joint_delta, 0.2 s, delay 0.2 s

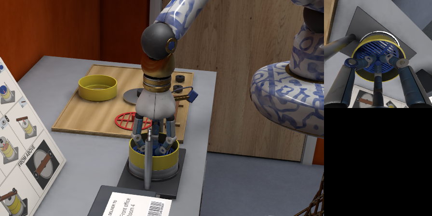R joints -37 50 13 80 -12 51 -41, 447 397 860, 0 1 -100, -8 100 1, 9, tips 0 -13 146, 11 6 146, -11 6 146. Torso joints 535. Base. Camera 309 1409 1459, 11 -89 -44, -99 -14 5

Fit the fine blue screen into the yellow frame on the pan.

R500500500500500500501505t500497500i503502500m497502500 B500500500
